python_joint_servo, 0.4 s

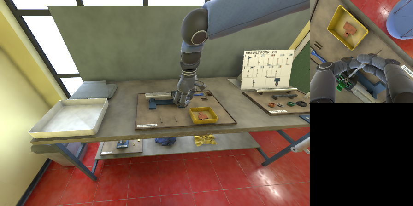R joints 137 30 -120 129 -70 22 48, 602 -152 111, 12 -13 -99, -67 72 -17, 0, tips 0 -12 158, 15 -1 156, -15 15 161. Torso joints 458. Base. Camera 140 -1 484, 77 3 -64, 4 -100 0
arm.servo_j([2.385, 0.530, -2.096, 2.253, -1.230, 0.375, 0.844])
arm.gripper.move(0.000)
arm.move_thumb(0.000, -0.012, 0.158)
arm.move_index(0.015, -0.001, 0.156)
arm.move_middle(-0.015, 0.015, 0.161)
torso.move(0.458)
base.move(0.000, 0.000, 0.000)

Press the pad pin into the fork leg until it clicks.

arm.servo_j([2.378, 0.526, -2.098, 2.238, -1.230, 0.365, 0.835])
arm.move_thumb(0.000, 0.008, 0.145)
arm.move_index(0.015, -0.010, 0.149)
arm.move_middle(-0.015, -0.011, 0.146)
